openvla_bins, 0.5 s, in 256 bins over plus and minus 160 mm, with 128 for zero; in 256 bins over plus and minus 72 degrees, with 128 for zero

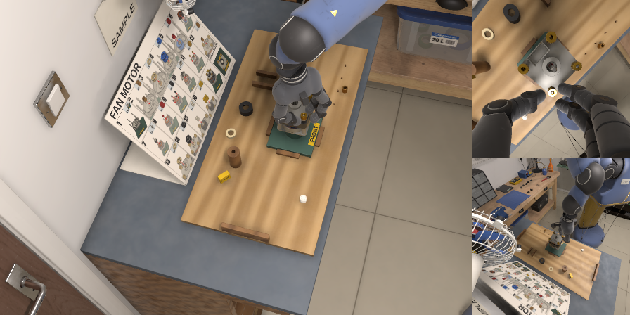R 162 -100 1388, 22 43 87, 90 -43 -2, 18, tips 0 -21 176, 15 20 178, -15 19 178. Base. Camera 1330, -10 -49 -87

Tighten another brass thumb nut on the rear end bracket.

132 126 126 122 99 75 31 128 128 128 128 128 128 128 128 128 128 128 128
